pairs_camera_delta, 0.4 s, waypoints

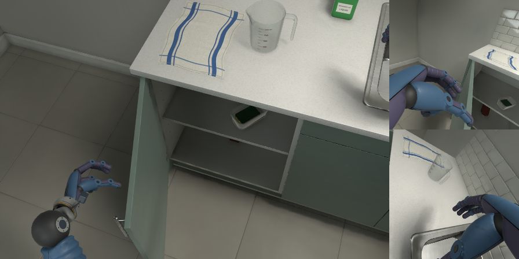R 552 -198 1054, 7 54 84, -41 -75 52, 116, tips 15 -27 139, 23 111 142, 6 111 142, -11 111 137. L -236 136 1134, 71 -9 69, 55 69 -48, 46, tips 15 -11 144, 24 -72 142, 6 -72 142, -9 -31 71. Camera 1449, -6 -54 -84

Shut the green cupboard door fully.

R: position x=+0 y=+0 z=+0 rotation rx=+0.0 ry=-0.1 rz=+0.0 | L: position x=-67 y=+131 z=+60 rotation rx=+1.0 ry=+9.4 rz=+13.9 grip=+1 thumb thumb_x=+0 thumb_y=+0 thumb_z=-1 index index_x=+0 index_y=+1 index_z=+0 middle middle_x=+0 middle_y=-1 middle_z=+0 ring ring_x=+0 ring_y=+0 ring_z=+0
